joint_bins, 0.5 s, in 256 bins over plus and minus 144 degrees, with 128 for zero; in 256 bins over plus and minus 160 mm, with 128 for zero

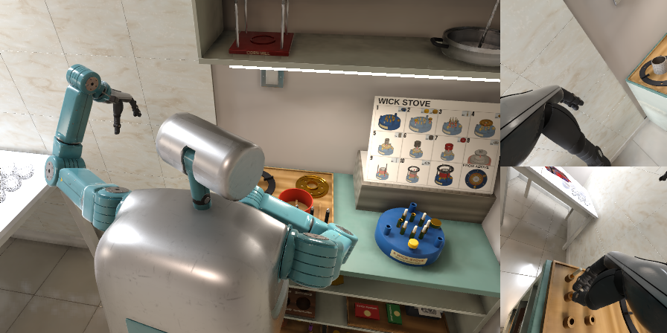R joints 57 15 -72 125 40 -82 27, 325 73 62, -1 0 -100, 39 92 0, 0, tips 16 37 125, 24 52 126, 7 54 126. L joints 68 67 -2 107 73 -115 18, 432 449 357, 0 0 -100, -100 0 0, 96, tips 15 12 123, 21 -106 124, 4 -106 125. Torso joints 271. Base. Camera -368 -271 940, 74 26 -62, 32 -95 -2

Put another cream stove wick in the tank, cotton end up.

130 127 130 129 130 125 129 0 128 129 128 128 128 128 128 128 128 128 128 128 128 128 128 128 255 128 128 128 128 128 128 128 128 128 128 128 128 128
